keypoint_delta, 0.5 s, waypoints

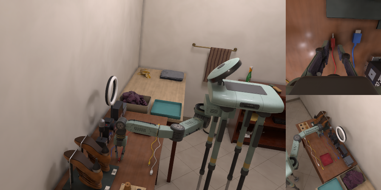R -76 1089 1345, -1 100 -8, -99 0 15, 25. Base. Camera 1921, 3 42 91, 100 -8 0

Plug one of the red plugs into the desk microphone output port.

R500515500500501501500500501 B500500500
